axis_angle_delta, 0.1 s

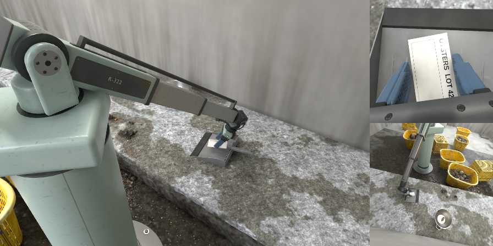R 577 -593 62, 17 48 -86, 94 -34 0, 64. Camera -584 -273 1119, 79 -9 -61, -13 -99 -2

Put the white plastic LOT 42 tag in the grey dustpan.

position: 0.2 0.0 -2.9; rotation: -0.95 -0.29 -0.04 0.8; gripper: 5.9
